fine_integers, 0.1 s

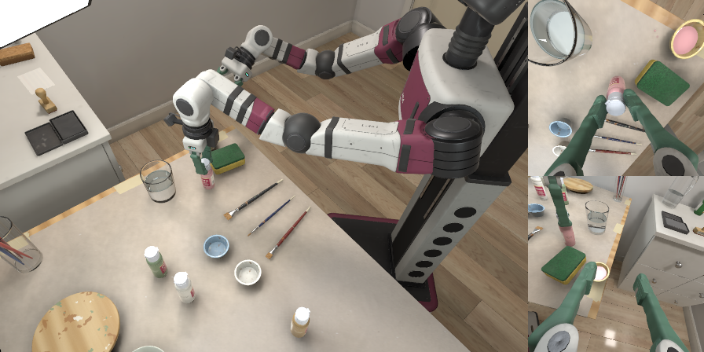R 617 -105 129, 54 65 -53, 76 -65 -1, 60. L 601 120 95, 0 0 -100, -13 -99 0, 25. Camera 381 719 819, 7 -62 -78, -99 -12 1
61680,-10489,12945,-22093,-10153,-12189,5971,60123,11966,9520,-31338,2004,7,2534

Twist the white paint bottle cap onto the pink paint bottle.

61740,-10470,12904,-22099,-10155,-12178,5971,60156,11977,9307,-31371,2006,40,4979
